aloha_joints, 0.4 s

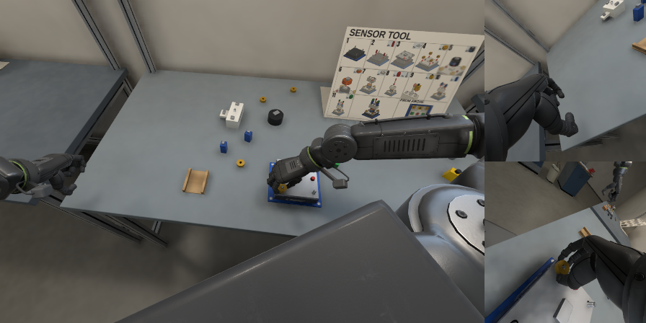R joints 79 88 -115 135 87 -33 -38, 301 -231 59, 0 0 -100, 28 96 0, 21, tips 9 23 104, 23 57 106, 2 57 105, -10 52 102, -23 52 92. L joints 106 70 -124 118 63 -38 38, 492 256 132, 0 0 -100, -92 40 0, 20, tips 14 -17 90, 14 -62 92, 5 -36 62, -9 -34 55, -18 -32 50. Torso joints 747. Base. Head -23 57. Camera 117 -28 583, 50 -21 -84, -39 -92 0
[1.853, 1.214, -2.167, 2.061, 1.095, -0.669, 0.664, 0.24, 0.014, -0.017, 0.090, 0.014, -0.062, 0.092, 0.005, -0.036, 0.062, -0.009, -0.034, 0.055, -0.018, -0.032, 0.050, 1.387, 1.540, -2.006, 2.348, 1.512, -0.576, -0.655, 0.26, 0.009, 0.023, 0.104, 0.023, 0.057, 0.106, 0.002, 0.057, 0.105, -0.010, 0.052, 0.102, -0.023, 0.052, 0.092, 0.747, 0.000, 0.000, 0.000, -0.399, 0.998]

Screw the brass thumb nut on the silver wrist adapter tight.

[1.854, 1.215, -2.167, 2.062, 1.094, -0.670, 0.665, 0.25, 0.014, -0.016, 0.091, 0.015, -0.062, 0.091, 0.005, -0.036, 0.062, -0.009, -0.034, 0.055, -0.017, -0.032, 0.049, 1.387, 1.533, -2.004, 2.349, 1.510, -0.586, -0.653, 0.45, 0.013, 0.014, 0.104, 0.020, 0.063, 0.106, 0.003, 0.062, 0.105, -0.010, 0.062, 0.102, -0.023, 0.063, 0.092, 0.747, 0.000, 0.000, 0.000, -0.398, 0.998]
